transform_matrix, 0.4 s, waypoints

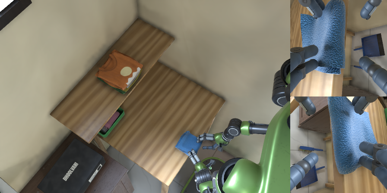R 271 -72 814, 66 53 -53, 62 0 78, 59, tips 0 -39 145, 12 38 147, -12 37 146. L 270 14 814, 67 -53 -53, -62 0 -79, 59, tips 0 39 145, 12 -37 147, -12 -38 147. Base. Camera 191 496 2493, 28 -34 -90, -81 -58 -4
right matrix: -0.416 0.621 0.664 0.271 0.848 0.000 0.531 -0.072 0.330 0.784 -0.526 0.814; gripper: 0.059; thumb: 0.000 -0.039 0.145; index: 0.012 0.038 0.147; middle: -0.012 0.037 0.146
left matrix: -0.414 -0.618 0.668 0.270 -0.850 -0.001 -0.527 0.014 0.326 -0.786 -0.526 0.814; gripper: 0.059; thumb: 0.000 0.039 0.145; index: 0.012 -0.037 0.147; middle: -0.012 -0.038 0.147
base: 0.000 0.000 0.000

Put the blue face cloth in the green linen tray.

right matrix: -0.448 0.538 0.714 0.300 0.846 -0.001 0.533 -0.071 0.288 0.843 -0.455 0.820; gripper: 0.060; middle: -0.012 0.038 0.146
left matrix: -0.445 -0.538 0.716 0.294 -0.850 0.000 -0.527 0.015 0.283 -0.843 -0.457 0.818; gripper: 0.060; index: 0.012 -0.038 0.147
